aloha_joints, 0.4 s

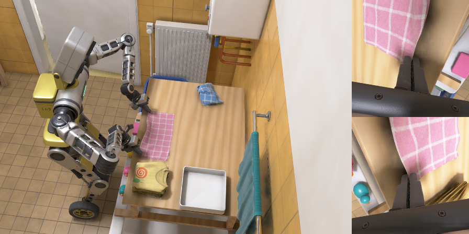R joints 90 41 -124 132 -148 76 23, 391 -158 845, 56 -5 -83, 83 -7 56, 2. L joints 88 43 -119 127 -148 68 8, 418 140 844, 55 -5 -83, -83 7 -56, 2. Torso joints 401. Base. Camera 545 -1208 2484, 2 62 -78, 100 2 4
[1.538, 0.748, -2.083, 2.220, -2.574, 1.182, 0.147, 0.02, 1.579, 0.723, -2.166, 2.308, -2.590, 1.318, 0.398, 0.02, 0.401, 0.000, 0.000, 0.000]

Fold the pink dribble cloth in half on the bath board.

[1.524, 0.762, -2.091, 2.240, -2.631, 1.192, 0.171, 0.00, 1.567, 0.725, -2.174, 2.318, -2.626, 1.334, 0.415, 0.00, 0.401, 0.000, 0.000, 0.000]
